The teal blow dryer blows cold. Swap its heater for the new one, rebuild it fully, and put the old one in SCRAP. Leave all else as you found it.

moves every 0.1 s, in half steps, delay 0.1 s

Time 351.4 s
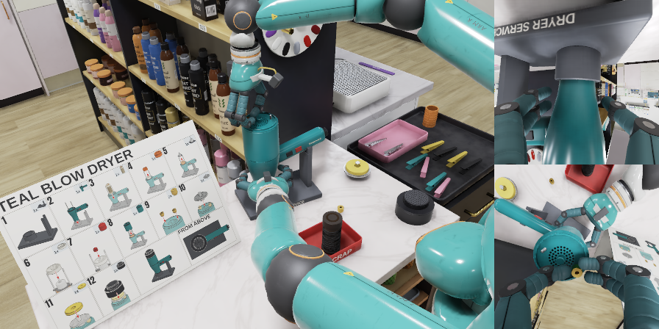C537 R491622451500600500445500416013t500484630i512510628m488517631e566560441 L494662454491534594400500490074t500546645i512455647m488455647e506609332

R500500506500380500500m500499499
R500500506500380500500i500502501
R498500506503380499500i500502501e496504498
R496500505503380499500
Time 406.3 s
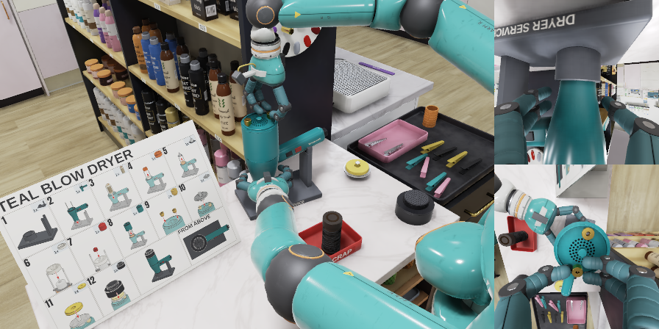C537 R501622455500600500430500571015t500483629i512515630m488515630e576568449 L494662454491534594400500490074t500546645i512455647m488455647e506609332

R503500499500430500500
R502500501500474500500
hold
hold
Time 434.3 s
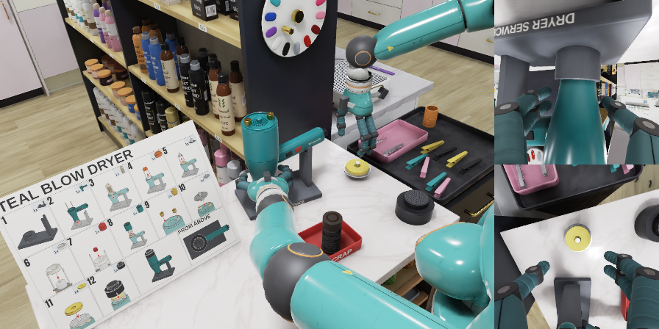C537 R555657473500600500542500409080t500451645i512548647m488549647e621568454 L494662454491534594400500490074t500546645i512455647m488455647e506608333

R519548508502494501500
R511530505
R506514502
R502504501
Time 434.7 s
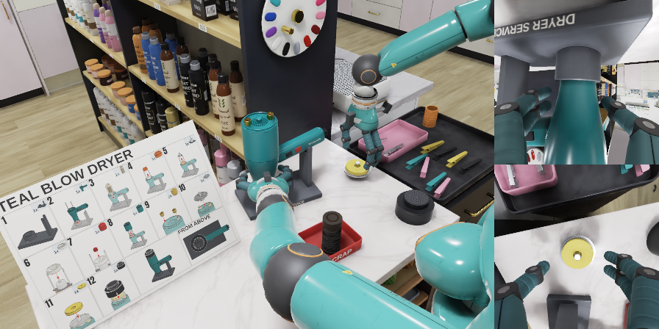C537 R559667474500600500545500411080t500451645i512548647m488549647e621570454 L494662454491534594400500490074t500546645i512455647m488455647e506608333

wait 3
Rt500498500i500501500m500501500
Rt500492502i500508501m500507501
Rt500483502i500517501m500516501
Rt500480500i500522500m500519500
Rt500483499i500517499m500518499
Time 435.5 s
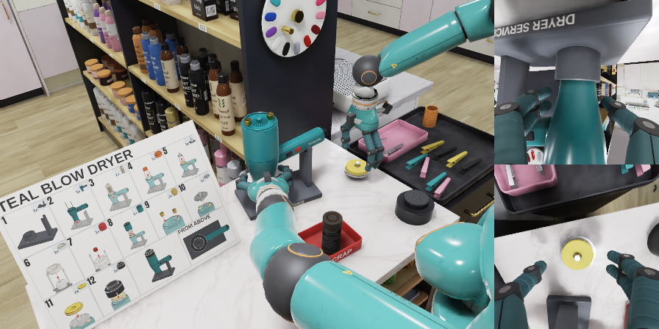C537 R559667474500600500545500411097t500442647i512557648m488556648e621571455 L494662454491534594400500490074t500546645i512455647m488455647e506608333

Rt500490498
hold
hold
hold
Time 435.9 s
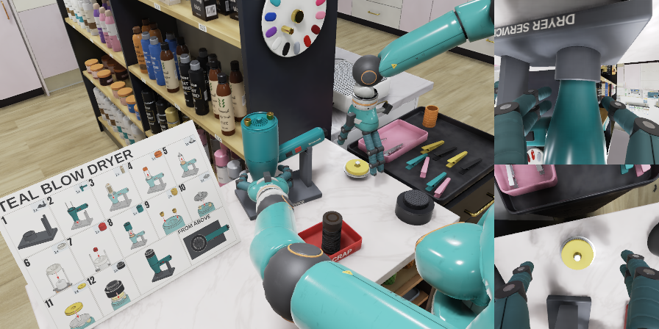C537 R559667474500600500545500411126t500425646i512574647m488574647e621571455 L494662454491534594400500490074t500546645i512455647m488455647e506608333

R501510498t500509500i500492500m500491500
R501522498t500513500i500488500m500488500
R503536499t500511500i500489500m500489500
R502544501t500508499i500490499m500490499
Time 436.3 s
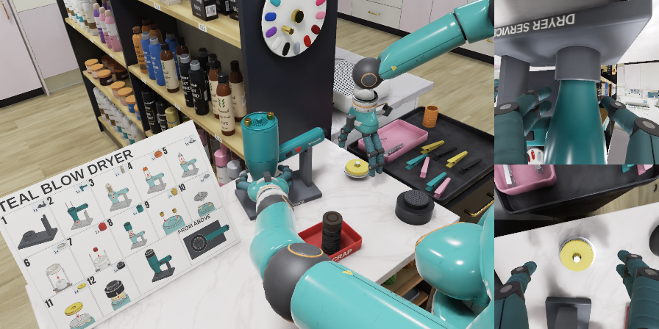C537 R559669474500600500545500411115t500433646i512566647m488566647e621571455 L494662454491534594400500490074t500546645i512455647m488455647e506608333

R500542500t500506500i500490500m500490500
R500532500t500506500i500489500m500489500
R500518500t500506500i500496500m500496500
Rt500507500i500496500m500496500
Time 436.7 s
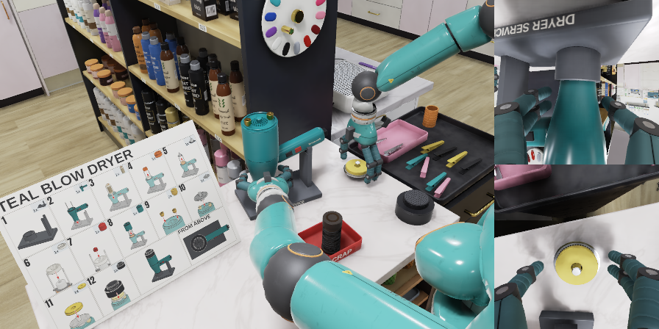C537 R559677474500600500545500411094t500442646i512553647m488553647e618575456 L494662454491534594400500490074t500546645i512455647m488455647e506608333

Rt500501501i500499500m500499500
Rt500506501i500491500m500491500
Rt500502500i500498500m500498500
Rt500502499
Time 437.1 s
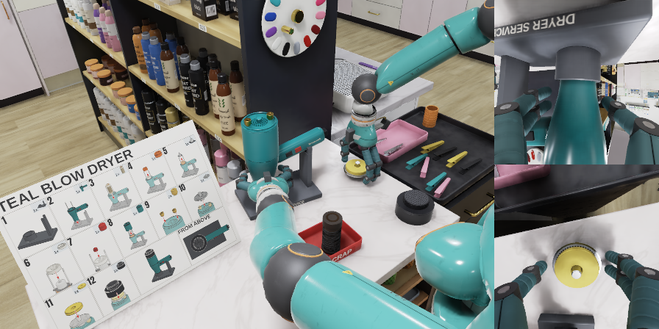C537 R559678474500600500545500411084t500447646i512549647m488549647e617575456 L494662454491534594400500490074t500546645i512455647m488455647e506608333

Rt500505500i500496500m500496500
Rt500505500i500492500m500492500
Rt500511500i500489500m500489500
Rt500510500i500495500m500495500
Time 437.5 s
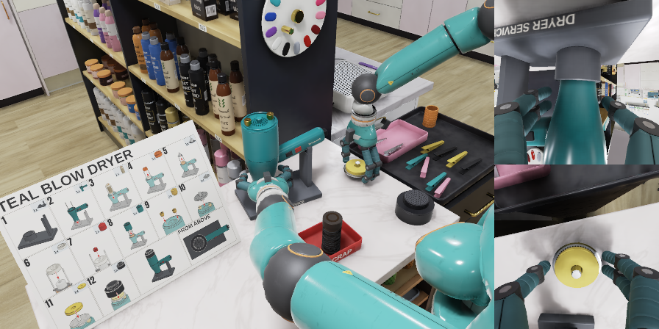C537 R559678474500600500545500411073t500453646i512544647m488544647e617575456 L494662454491534594400500490074t500546645i512455647m488455647e506608333

Rt500503500i500495500m500495500
Rt500498499i500498499m500498499
Rt500502499i500495499m500495499
Rt500507499i500494499m500494499
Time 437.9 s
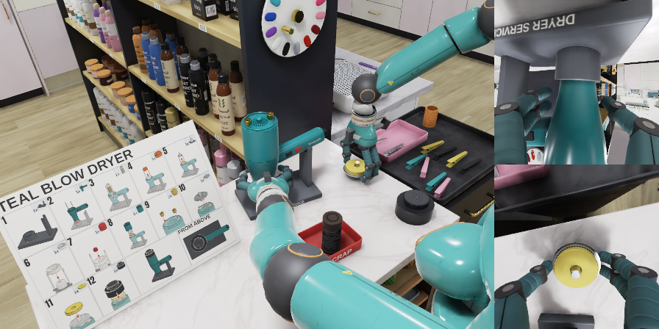C537 R559678474500600500545500411066t500456646i512539647m488540647e617575456 L494662454491534594400500490074t500546645i512455647m488455647e506608333

hold
Rt500510499i500493499m500493499
Rt500509499i500492499m500491499
Rt500508500i500493500m500493500
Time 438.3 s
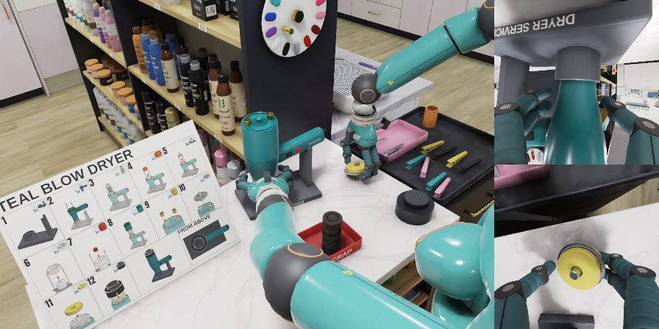C537 R559678474500600500545500411058t500460645i512535646m488535646e617575456 L494662454491534594400500490074t500546645i512455647m488455647e506608333

R500498500t500501501i500503501m500502501
Rm500505501
Rt500498501m500505501
Rt500499500
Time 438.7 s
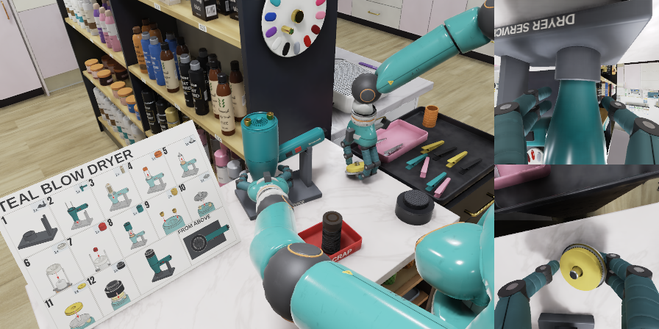C537 R559678474500600500545500411050t500465646i512532646m488532646e617575456 L494662454491534594400500490074t500546645i512455647m488455647e506608333

Rm500501500
hold
hold
hold
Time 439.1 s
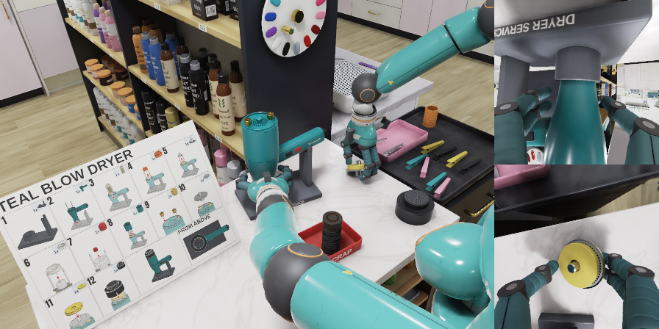C537 R559678474500600500545500411053t500465646i512534647m488535647e617575456 L494662454491534594400500490074t500546645i512455647m488455647e506608333

hold
hold
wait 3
Rt500494500i500506500m500506500
R501500498t500486500i500514500m500514500
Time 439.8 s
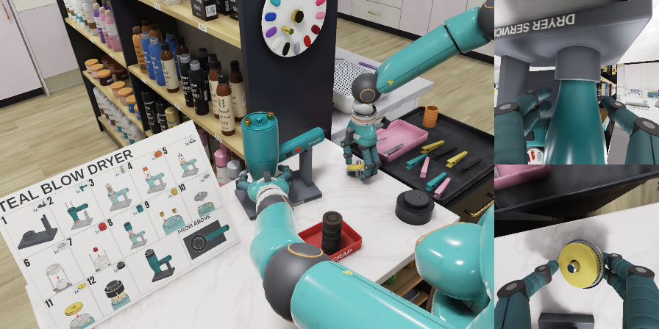C537 R559678474500600500545500411053t500465646i512534647m488535647e617575456 L494662454491534594400500490074t500546645i512455647m488455647e506608333

R502500496
hold
R501500498
R501500498m500501500
